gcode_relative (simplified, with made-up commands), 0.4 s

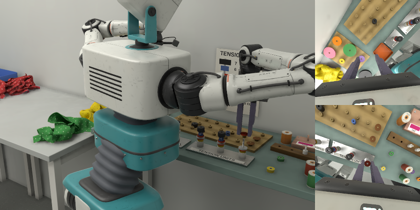R 343 -199 103, 0 0 -100, 45 -89 0, 23. L 299 216 152, 0 -1 -100, -46 -89 1, 60. Base. Camera -616 -873 585, 62 72 -33, 76 -65 0

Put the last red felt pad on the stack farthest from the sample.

T1 G91 G1 X-2.7 Y-1.6 Z-14.0 A0.0 B0.0 C0.0 S17.3
